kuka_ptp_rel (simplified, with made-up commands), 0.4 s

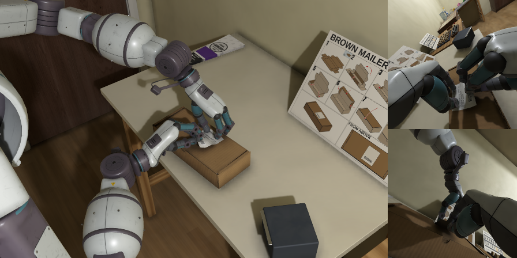R joints 12 27 -51 115 -75 -62 88, 560 -49 896, 84 -9 -54, 54 -7 84, 0, tips 21 47 152, 29 62 154, 6 65 153. L joints 74 34 -86 100 65 -44 -7, 631 -52 883, 10 1 -99, -30 95 -3, 23, tips 21 -35 153, 30 -78 154, 6 -79 155. Torso joints 550. Base. Camera 49 -804 1762, 42 61 -67, 79 -61 -7

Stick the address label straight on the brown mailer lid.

R: PTP_REL {A1 0.09, A2 -0.01, A3 0.05, A4 0.11, A5 0.03, A6 0.01, A7 -0.11}
R: SET_thumb({thumb_x 0.6, thumb_y 4.1, thumb_z -1.1})
R: SET_index({index_x 0.3, index_y -2.4, index_z -0.4})
R: SET_middle({middle_x -0.1, middle_y -1.4, middle_z -0.4})
L: PTP_REL {A1 -0.01, A2 -0.02, A3 0.03, A4 -0.07, A5 -0.09, A6 0.05, A7 -0.06}
L: GRIP(22.6)
L: SET_thumb({thumb_x 0.0, thumb_y -1.1, thumb_z -0.1})
L: SET_index({index_x -0.3, index_y -1.7, index_z 0.3})
